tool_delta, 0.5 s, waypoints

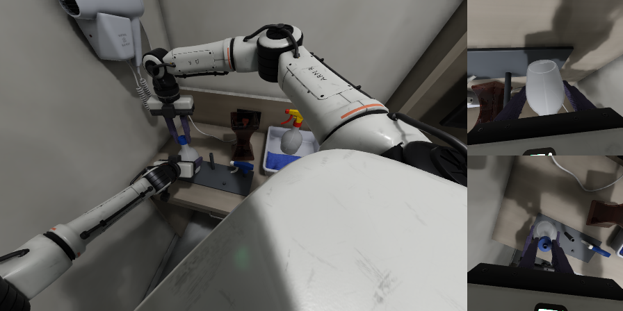R -194 384 456, 0 100 0, 100 0 1, 33. L -193 498 460, 7 56 83, -100 0 8, 89. Base. Head -47 46. Camera 566, 0 72 69, 100 0 0

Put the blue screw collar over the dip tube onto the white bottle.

R501499503501499622495 L501500501500500500490 B500500500 E501500
